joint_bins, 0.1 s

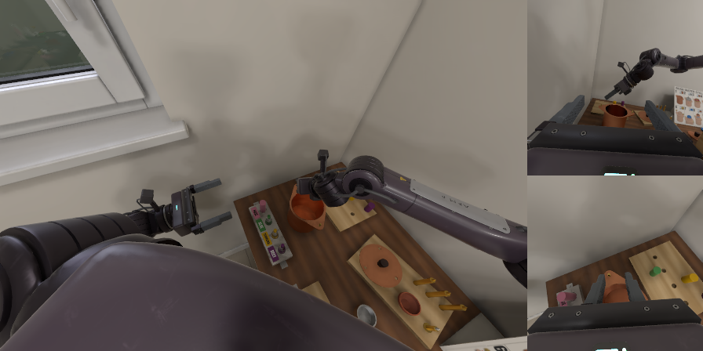R joints 74 28 -89 108 -56 -43 -55, 509 37 186, 56 30 -77, 48 -88 0, 35. L joints -53 3 49 137 -67 38 -154, 291 231 285, 72 -69 4, -69 -72 11, 110. Torso joints 795. Base. Camera 121 31 698, 55 24 -80, 41 -91 0

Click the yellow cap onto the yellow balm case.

127 138 126 125 139 132 118 82 128 128 128 128 128 128 128 255 128 128 128 128
